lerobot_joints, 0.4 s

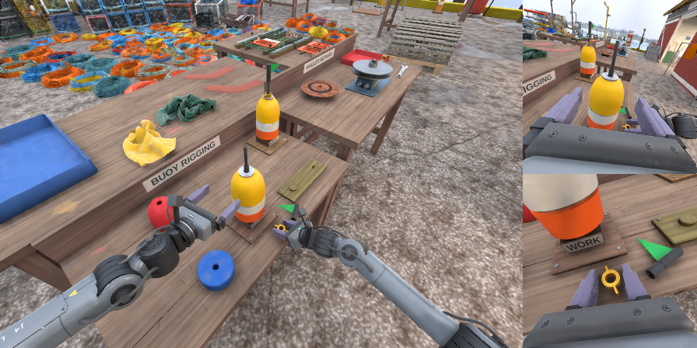R joints 21 35 -33 82 -24 -19 -137, 644 -217 701, 73 37 -57, 45 -89 0, 45. L joints 69 38 -89 100 4 -17 -106, 638 -22 957, 69 -71 -17, -72 -70 0, 94. Torso joints 312. Base. Head -16 46. Camera 237 -22 1446, 67 -19 -72, -28 -96 0
{"right_j1.pos": 21.4, "right_j2.pos": 35.1, "right_j3.pos": -33.2, "right_j4.pos": 82.5, "right_j5.pos": -23.8, "right_j6.pos": -19.2, "right_j7.pos": -136.9, "right_grip.pos": 47, "left_j1.pos": 69.3, "left_j2.pos": 37.9, "left_j3.pos": -89.3, "left_j4.pos": 100.0, "left_j5.pos": 4.3, "left_j6.pos": -17.0, "left_j7.pos": -105.9, "left_grip.pos": 100, "t1.pos": 311.6, "forward.pos": 0.0, "left.pos": 0.0, "turn_left.pos": 0.0, "pan.pos": -16.1, "tilt.pos": 45.9}

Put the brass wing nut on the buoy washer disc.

{"right_j1.pos": 21.4, "right_j2.pos": 35.1, "right_j3.pos": -33.2, "right_j4.pos": 82.4, "right_j5.pos": -23.8, "right_j6.pos": -19.2, "right_j7.pos": -136.9, "right_grip.pos": 0, "left_j1.pos": 69.3, "left_j2.pos": 37.9, "left_j3.pos": -89.3, "left_j4.pos": 100.0, "left_j5.pos": 4.3, "left_j6.pos": -17.0, "left_j7.pos": -105.9, "left_grip.pos": 100, "t1.pos": 311.6, "forward.pos": 0.0, "left.pos": 0.0, "turn_left.pos": 0.0, "pan.pos": -16.1, "tilt.pos": 46.0}
